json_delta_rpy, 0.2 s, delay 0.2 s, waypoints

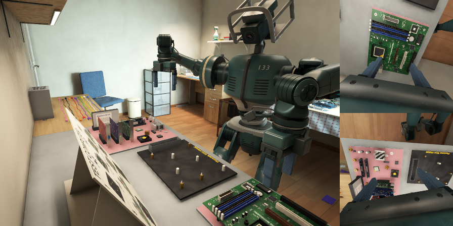R 300 -334 272, 0 0 -100, 0 100 0, 110. L 523 249 158, -1 1 -100, -97 26 1, 76. Base. Camera 1000 319 443, -71 -63 -31, -66 75 1

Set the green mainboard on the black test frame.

{"right": {"position": {"x": 0.0, "y": 0.0, "z": -0.1}}, "left": {"position": {"x": -7.1, "y": 0.2, "z": -63.5}, "rotation": {"roll": -0.1, "pitch": 0.0, "yaw": -1.8}, "grip": 0.30}, "base": {"forward": -0.6, "left": 0.2, "turn_left": 0.0}}
